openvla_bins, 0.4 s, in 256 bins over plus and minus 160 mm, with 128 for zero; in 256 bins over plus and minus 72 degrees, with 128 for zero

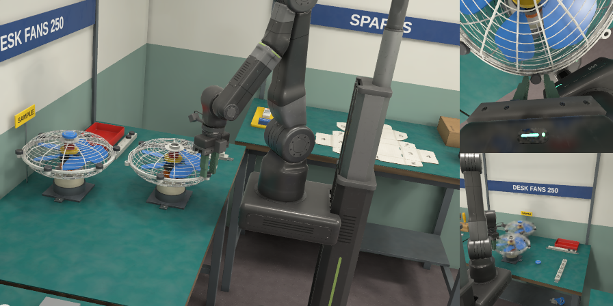R -65 55 1691, -12 91 38, 63 -23 74, 30. Base. Camera 865, 12 -91 -39

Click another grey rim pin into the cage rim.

127 111 123 128 129 128 70 128 128 128
